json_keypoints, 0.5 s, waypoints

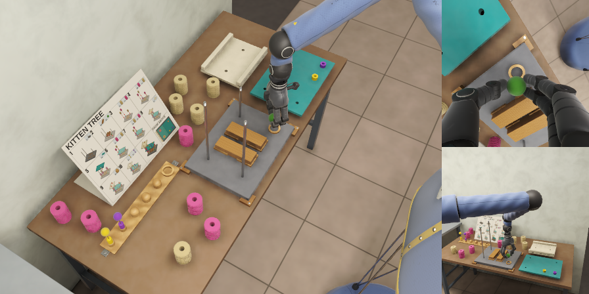R 651 -495 110, 0 1 -100, -65 76 1, 30, tips 0 -27 176, 15 25 178, -15 26 178. Base. Camera 425 587 1501, 22 -52 -83, -93 -37 -1
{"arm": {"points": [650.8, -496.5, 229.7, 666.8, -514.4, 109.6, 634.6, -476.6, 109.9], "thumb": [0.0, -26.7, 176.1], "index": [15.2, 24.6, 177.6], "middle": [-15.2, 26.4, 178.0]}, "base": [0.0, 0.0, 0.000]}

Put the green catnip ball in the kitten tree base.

{"arm": {"points": [644.4, -501.8, 200.9, 655.6, -513.7, 80.8, 633.4, -487.7, 81.1], "thumb": [0.0, -9.2, 170.1], "index": [15.2, 12.1, 173.6], "middle": [-15.2, 10.4, 173.0]}}
